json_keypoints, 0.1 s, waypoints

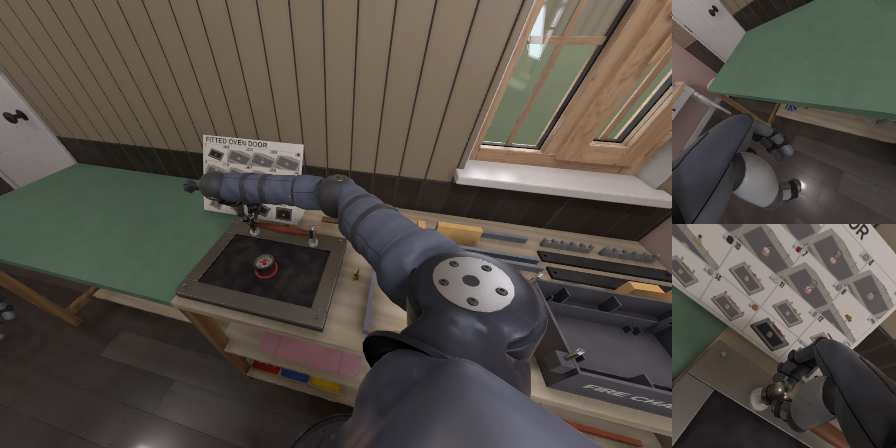R 695 -329 99, 0 0 -100, 46 -89 0, 16, tips 12 30 124, 24 62 125, 5 60 124, -10 42 56, -22 41 51. L 737 207 154, 0 0 -100, -97 22 0, 29, tips 15 -24 125, 24 -69 125, 6 -69 126, -10 -40 66, -21 -39 60. Base. Head -51 42. Camera 102 -65 596, 47 -57 -67, -77 -63 0
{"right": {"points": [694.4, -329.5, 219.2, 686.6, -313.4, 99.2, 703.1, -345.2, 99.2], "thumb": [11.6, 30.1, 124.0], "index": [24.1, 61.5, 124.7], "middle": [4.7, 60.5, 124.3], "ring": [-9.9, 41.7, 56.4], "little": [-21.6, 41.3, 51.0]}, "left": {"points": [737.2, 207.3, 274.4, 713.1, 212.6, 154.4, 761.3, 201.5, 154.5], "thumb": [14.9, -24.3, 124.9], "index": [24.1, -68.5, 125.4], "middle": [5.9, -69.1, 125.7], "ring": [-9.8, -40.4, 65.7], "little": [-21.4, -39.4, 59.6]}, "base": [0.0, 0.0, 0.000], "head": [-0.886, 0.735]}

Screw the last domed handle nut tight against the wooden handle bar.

{"right": {"points": [696.5, -329.2, 219.2, 696.4, -318.6, 99.1, 697.4, -340.1, 99.2], "thumb": [21.2, 65.2, 108.1], "index": [21.3, 46.1, 118.7], "middle": [5.0, 47.1, 118.0], "ring": [-9.9, 43.1, 55.7], "little": [-20.9, 40.5, 51.6]}, "left": {"points": [738.1, 207.2, 273.1, 714.1, 212.5, 153.1, 762.4, 201.5, 153.2], "thumb": [15.0, -24.0, 124.9], "ring": [-9.9, -39.0, 63.9], "little": [-21.1, -38.9, 59.3]}, "base": [0.1, 0.0, 0.000], "head": [-0.873, 0.735]}
